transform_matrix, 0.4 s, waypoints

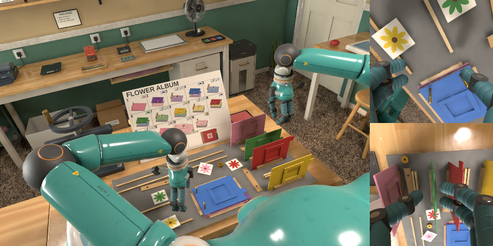R 474 -276 1063, 0 1 -100, -100 1 0, 22, tips 0 -20 145, 12 19 146, -12 19 147. L 373 138 957, 1 -2 -100, 83 -55 2, 74, tips 0 51 146, 12 -41 143, -12 -40 142. Base. Camera -157 262 1638, 78 -23 -59, -35 -93 -10
right matrix: -0.014 -1.000 0.005 0.474 -1.000 0.014 0.006 -0.276 -0.006 -0.004 -1.000 1.063; gripper: 0.022; thumb: 0.000 -0.020 0.145; index: 0.012 0.019 0.146; middle: -0.012 0.019 0.147
left matrix: 0.550 0.835 0.008 0.373 0.835 -0.550 -0.017 0.138 -0.010 0.016 -1.000 0.957; gripper: 0.074; thumb: 0.000 0.051 0.146; index: 0.012 -0.041 0.143; middle: -0.012 -0.040 0.142
base: 0.000 0.000 0.000

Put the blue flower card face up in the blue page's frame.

right matrix: -0.014 -1.000 0.005 0.474 -1.000 0.014 0.006 -0.276 -0.006 -0.005 -1.000 1.064
left matrix: 0.825 0.565 0.009 0.373 0.565 -0.825 -0.008 0.198 0.003 0.012 -1.000 0.951; gripper: 0.056; thumb: 0.000 0.038 0.136; index: 0.012 -0.035 0.133; middle: -0.012 -0.034 0.133
